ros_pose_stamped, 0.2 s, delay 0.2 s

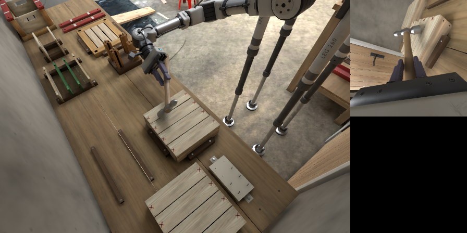R 678 -157 118, 11 95 -28, 59 -29 -75, 27. Base. Camera 932 329 686, -27 -47 -84, -81 59 -7
pose: {position: {x: 0.6781, y: -0.1566, z: 0.1179}, orientation: {x: -0.770, y: -0.220, z: -0.229, w: 0.552}}
gripper: {position: 0.0269}
base: {forward: 0.0000, left: 0.0000, turn_left: 0.000}

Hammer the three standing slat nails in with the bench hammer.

pose: {position: {x: 0.6746, y: -0.1577, z: 0.1110}, orientation: {x: -0.763, y: -0.332, z: -0.291, w: 0.473}}
gripper: {position: 0.0012}
base: {forward: 0.0000, left: -0.0001, turn_left: 0.000}
